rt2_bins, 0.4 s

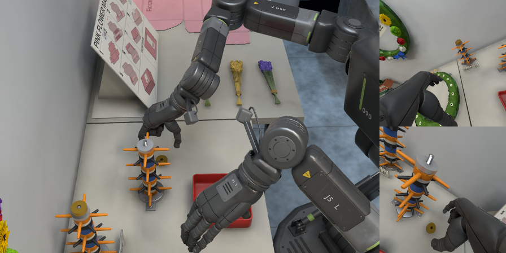R 590 -222 77, 1 4 -100, 91 -41 0, 47, tips 15 5 124, 15 88 125, 7 44 74, -10 40 66, -21 39 60. L 600 146 239, 0 0 -100, -100 0 0, 96, tips 15 12 123, 21 -106 124, 4 -106 125, -13 -107 122, -28 -104 102. Camera 811 560 973, -25 -65 -72, -93 37 -1

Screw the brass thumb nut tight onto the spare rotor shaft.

0 128 129 104 121 132 139 132 128 128 128 128 128 128 128 128 128 128 128 128 128 128 128 128 128 128 128 128 128 0 128 128 128 128 128 128 128 128 128 128 128 128 128 128 128
